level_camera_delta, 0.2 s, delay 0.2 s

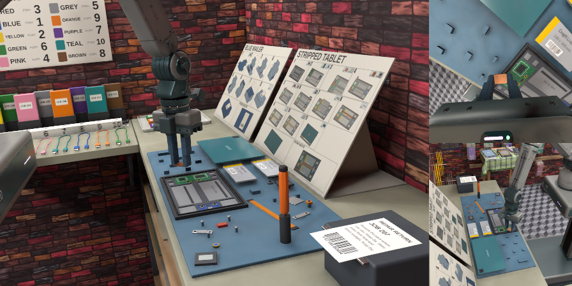R -104 313 958, 0 100 1, 83 0 -56, 26. Base. Camera 359, -2 28 96, 100 8 0

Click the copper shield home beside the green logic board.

R501505472500568500498 B500500500
